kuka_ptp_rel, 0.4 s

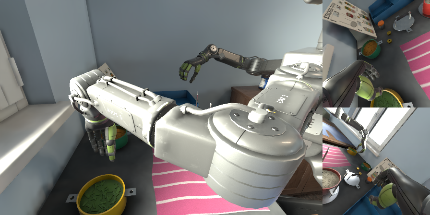R joints 77 27 -63 84 110 -57 -37, 518 39 203, 4 42 -91, 10 90 42, 34, tips 15 22 125, 21 72 125, 4 72 125, -12 72 122, -28 74 109. L joints 97 98 -92 88 100 -75 -31, 347 576 107, -23 8 -97, -91 33 25, 27, tips 15 -25 125, 21 -67 125, 4 -68 125, -13 -68 121, -27 -70 110. Torso joints 283. Base. Camera -31 707 420, 69 -59 -41, -65 -76 -1

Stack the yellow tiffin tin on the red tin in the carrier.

R: PTP_REL {A1 -0.01, A2 0.06, A3 0.01, A4 0.06, A5 0.02, A6 0.01, A7 0.00}
L: PTP_REL {A1 -1.37, A2 -1.74, A3 -1.05, A4 -9.63, A5 4.64, A6 -0.51, A7 -12.94}
L: GRIP(27.6)
